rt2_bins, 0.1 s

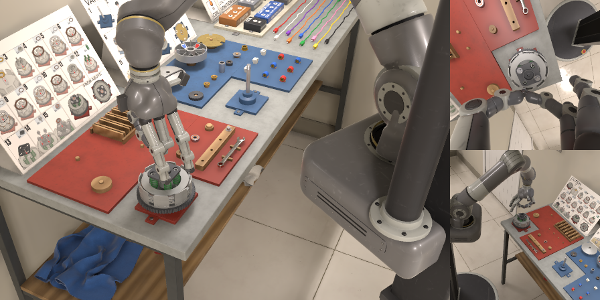R 460 305 168, 0 0 -100, -100 -6 0, 2, tips 0 -15 158, 30 95 176, 0 11 160, -30 95 176. Base. Camera -366 689 862, 65 -45 -61, -57 -82 1

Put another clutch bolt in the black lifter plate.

0 127 129 119 128 128 130 255 128 128 128 128 128 128 128 128 128 128 128 128 128 128 128
